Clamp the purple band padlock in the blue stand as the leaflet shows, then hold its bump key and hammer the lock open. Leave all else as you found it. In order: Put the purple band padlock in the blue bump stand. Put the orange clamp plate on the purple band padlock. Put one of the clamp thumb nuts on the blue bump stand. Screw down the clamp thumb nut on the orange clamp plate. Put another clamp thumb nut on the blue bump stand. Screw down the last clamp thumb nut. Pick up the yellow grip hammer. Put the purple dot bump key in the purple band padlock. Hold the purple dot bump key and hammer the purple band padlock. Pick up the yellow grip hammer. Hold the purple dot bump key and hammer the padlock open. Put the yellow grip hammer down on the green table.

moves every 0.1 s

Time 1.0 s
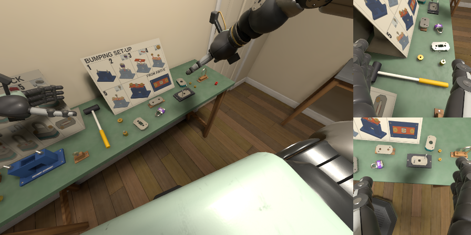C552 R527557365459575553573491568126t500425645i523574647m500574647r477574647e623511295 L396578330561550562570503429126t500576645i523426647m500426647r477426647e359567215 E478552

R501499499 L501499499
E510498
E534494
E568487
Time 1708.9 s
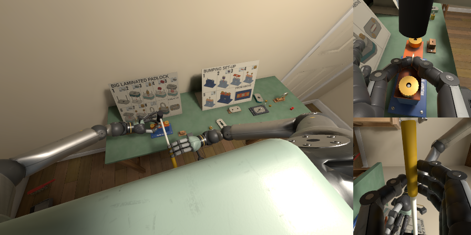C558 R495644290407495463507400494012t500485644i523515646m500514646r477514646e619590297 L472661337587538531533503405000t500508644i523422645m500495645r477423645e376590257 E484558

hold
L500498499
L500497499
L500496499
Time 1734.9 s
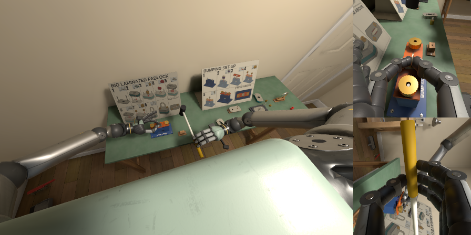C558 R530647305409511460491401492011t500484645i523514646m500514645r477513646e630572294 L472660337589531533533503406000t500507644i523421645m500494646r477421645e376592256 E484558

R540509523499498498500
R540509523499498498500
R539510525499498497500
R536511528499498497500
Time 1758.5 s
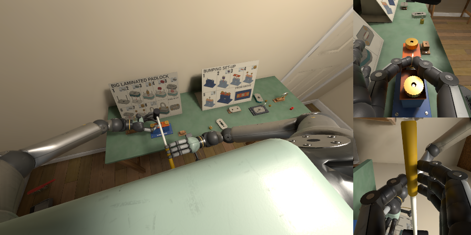C558 R494643289406491466512401493011t500485645i523515646m500514647r477514646e619592297 L472661338593531519519503402000t500507644i523422645m500494646r477422645e380590264 E484558

R517549507 L499504499
R511473499508501502500i500491496m500487494r500486494 L499504499
R508419493526504508500i500495498r500481493
R501434493521503506500i500489496r500488496
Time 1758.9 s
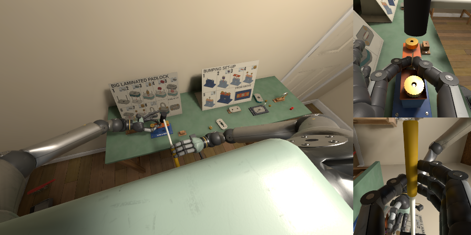C558 R500640290406492467513401489011t500484645i523515646m500514646r477513645e623587296 L472661338593530519518503402000t500507644i523422645m500494646r477422645e380591264 E484558

R489498499501500500500i500487495r500491497
R484535504489498497500
R490526503e483520507
R497507500
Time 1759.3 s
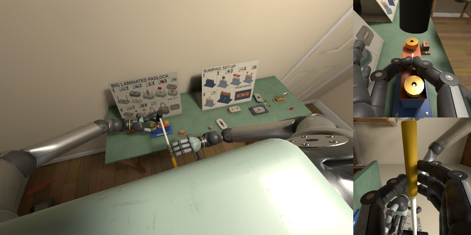C558 R495644291406492466511401493011t500484645i523515646m500514646r477513646e619591297 L472661338594530519518503402000t500507644i523422645m500495646r477422645e380591264 E484558

L499503499500500501500
R500499498500500500500
hold
hold
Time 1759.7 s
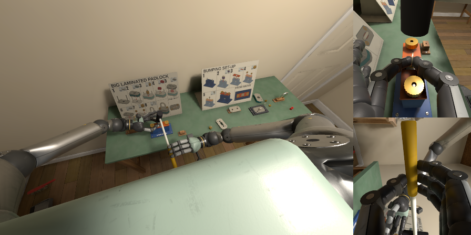C558 R495644290406492466511401494011t500484645i523515646m500514646r477513646e619591298 L472661338593530518518504402000t500507644i523422645m500494646r477422645e380591264 E484558

L499502500499505501500
L499501501500509501500
hold
L499501500500502500500
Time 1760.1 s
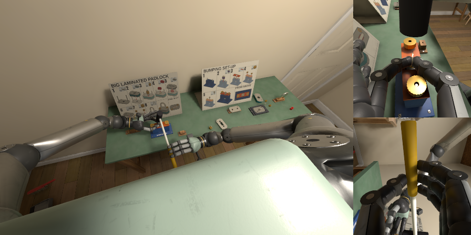C558 R495644290406492466511401494011t500484645i523515646m500514646r477513646e619591297 L472661338595531511510504401000t500508644i523422645m500495646r477422645e382589268 E484558

R500499499
hold
R500500500501500500500 L500501499500498501500
L500501497500487501500
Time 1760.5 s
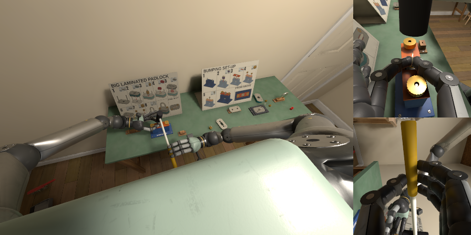C558 R495644290406492466511401493011t500484645i523515646m500514646r477513646e619591298 L472661338594531511511504401000t500508644i523422645m500495646r477422645e382589268 E484558

R500499499 L500501495500476500500
L499499495500481500500
L499497497
L500497499
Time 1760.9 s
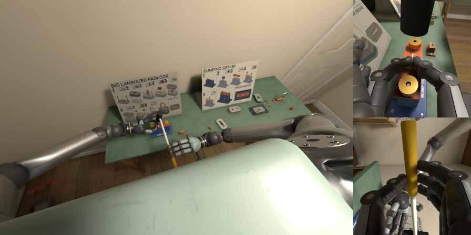C558 R495644291406492466511401493011t500484645i523515646m500514646r477513646e619591298 L472661337589531533533504406000t500507644i523422645m500494646r477422645e377594256 E484558

L500497499500501500500
L499498499500505500500
L499498500500509499500e505493519
L499499500500507500500
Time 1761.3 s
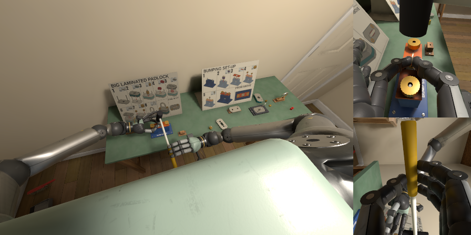C558 R495644290406492466511401493011t500484645i523515646m500514646r477513646e619591297 L472660337591531526527503404000t500507644i523422645m500494646r477422645e378592259 E484558

L499499500500503500500
hold
hold
R501479494508501500500
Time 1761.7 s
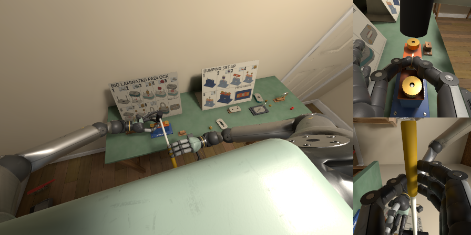C558 R495643290406492466511401493011t500484645i523515646m500514646r477513646e619591297 L472660337592531524524503403000t500507644i523422645m500494646r477422645e378591261 E484558

R500457490515502501500i500489496m500488496r500489496
R489447490517503503500
R480454491515502504500
R484478495508501503500
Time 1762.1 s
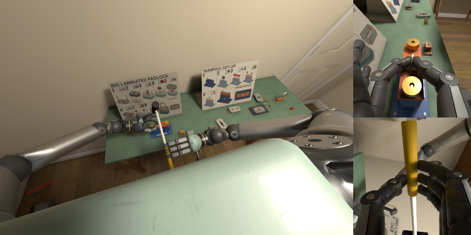C558 R491624287405496468514405472012t500485645i523515646m500514646r477513646e624582297 L471660337592531524524503403000t500507644i523422645m500494646r477422645e378591261 E484558

R497512499497499499500
R510550506484498495500 L500501499
R518579511474496492500e478531504 L500502499
R520591513471496490500e470538504 L499504499
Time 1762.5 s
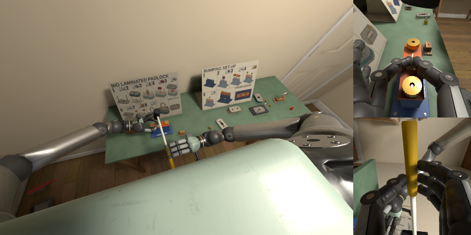C558 R494643290406495466508401492012t500485645i523515646m500514646r477513646e619590298 L472660338592531524524504403000t500507644i523422645m500494646r477422645e378591261 E484558

R517550508484498494500 L499505499
R512473499509501502500t500522489i500492497r500485494
R509420493526504508500i500495498m500487495r500481492
R501433492521503507500i500490496r500487495
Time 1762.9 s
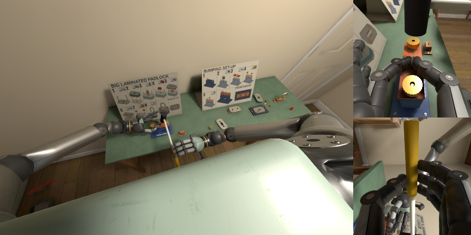C558 R500640290406495467509401488012t500485645i523516646m500514647r477513646e624585296 L472661337592530524524503403000t500507644i523422645m500494646r477422645e379592261 E484558

R488498497501500500500i500487495r500490496
R483535503489498497500 L499502499
R488527502491499498500
hold
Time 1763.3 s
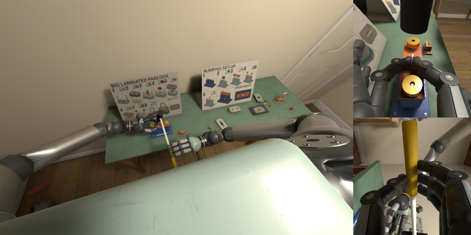C558 R495644290406495466508401493011t500485645i523515646m500514646r477513646e620590297 L472661337592530524524503403000t500507644i523422645m500495646r477422645e379592261 E484558

hold
hold
hold
R500500500 L499501500500508501500
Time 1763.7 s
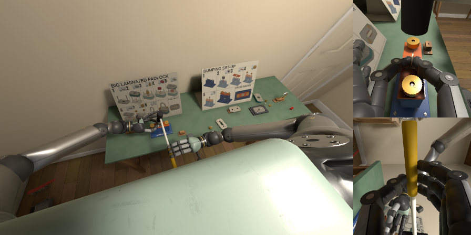C558 R495644290406495466508401493011t500485645i523515646m500514647r477513646e620590297 L472661338592530524524504403000t500507644i523422645m500494646r477422645e378592261 E484558

L499500502500515501500
L499499502499512500500
hold
hold
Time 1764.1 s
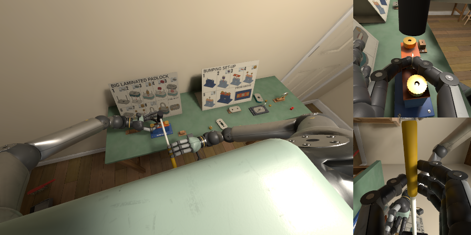C558 R495644290406495466508401493011t500485645i523515646m500514647r477513646e620590297 L472661337595531510509503400000t500508644i523422645m500495646r477422645e382589268 E484558

hold
L500499500500504500500
L500499501500507500500
L500499501500505500500
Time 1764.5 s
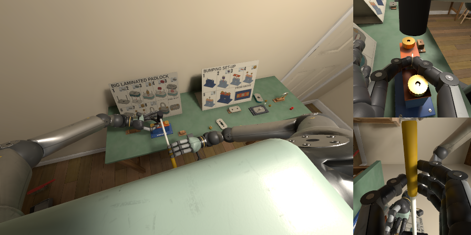C558 R495644290406495466508401493011t500485645i523515646m500514647r477513646e620590297 L472661338595531505504503400000t500508644i523422645m500494646r477422645e384588272 E484558

R500499499501500500500
L499499500
hold
L499499499501498500500
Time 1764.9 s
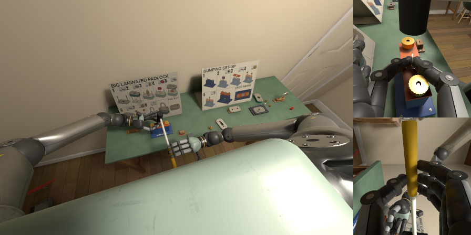C558 R495644290406495466508401492011t500485645i523515646m500514647r477513646e620590297 L472661338595531504503503400000t500508644i523422645m500494646r477422645e385588273 E484558

L500500496501484500500
L501499494500470500500
R499499498 L499497494500477500500
L499496497500491500500
